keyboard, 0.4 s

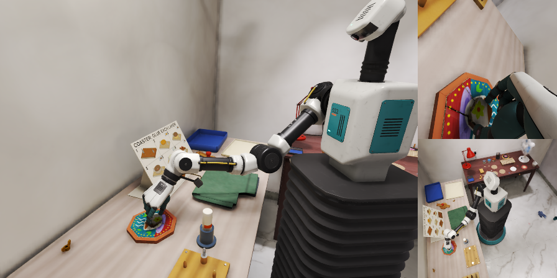R -173 543 664, -22 97 13, -51 0 -86, 26, tips 15 18 124, 15 73 126, 7 45 64, -10 42 58, -22 42 52. Base. Camera 588, 1 34 94, 100 -4 0

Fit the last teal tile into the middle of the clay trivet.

> f1 w2 x15
